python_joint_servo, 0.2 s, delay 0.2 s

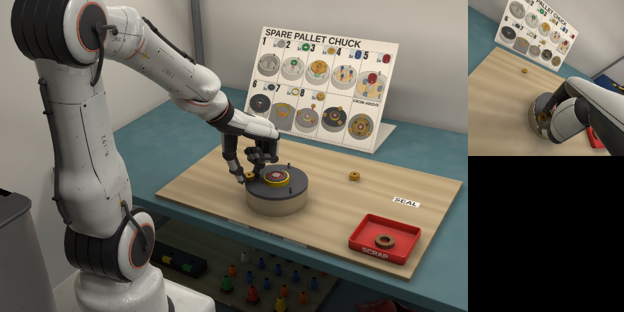R joints -9 -8 137 -55 29 62, 521 20 89, 0 -1 -100, 93 -38 1, 8, tips 22 46 176, 22 88 178, 9 62 104, -14 58 92, -30 56 83. Torso joints 481. Base. Camera -450 -595 776, 72 49 -49, 53 -85 -6
arm.servo_j([-0.156, -0.142, 2.394, -0.955, 0.514, 1.085])
arm.gripper.move(0.008)
arm.move_thumb(0.022, 0.046, 0.176)
arm.move_index(0.022, 0.088, 0.178)
arm.move_middle(0.009, 0.062, 0.104)
arm.move_ring(-0.014, 0.058, 0.092)
arm.move_little(-0.030, 0.056, 0.083)
torso.move(0.481)
base.move(0.000, 0.000, 0.000)

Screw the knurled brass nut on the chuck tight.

arm.servo_j([-0.240, -0.091, 2.343, -1.083, 0.752, 1.352])
arm.gripper.move(0.000)
arm.move_thumb(0.022, 0.052, 0.175)
arm.move_index(0.023, 0.078, 0.176)
arm.move_middle(0.009, 0.062, 0.097)
arm.move_ring(-0.014, 0.057, 0.086)
arm.move_little(-0.029, 0.057, 0.078)
